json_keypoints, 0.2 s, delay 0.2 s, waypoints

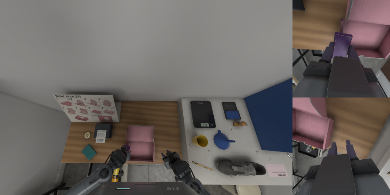R 118 -134 920, 25 21 -95, 41 -91 -9, 32. L 125 149 908, 3 1 -100, -13 -99 -2, 49. Base. Head 0 69. Camera 216 0 1747, 36 0 -93, 0 -100 0
{"right": {"points": [88.3, -159.0, 1033.9, 107.1, -110.2, 922.8, 128.4, -157.4, 917.9]}, "left": {"points": [120.9, 147.2, 1027.5, 120.3, 114.4, 907.0, 129.4, 182.9, 908.1]}, "base": [0.0, 0.0, 0.000], "head": [-0.001, 1.200]}

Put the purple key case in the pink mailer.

{"right": {"points": [88.8, -159.2, 1034.6, 107.9, -110.0, 923.8, 129.2, -157.2, 918.7]}, "left": {"points": [121.2, 58.0, 1027.5, 120.6, 27.3, 907.3, 128.9, 90.0, 907.8]}, "head": [0.000, 1.200]}
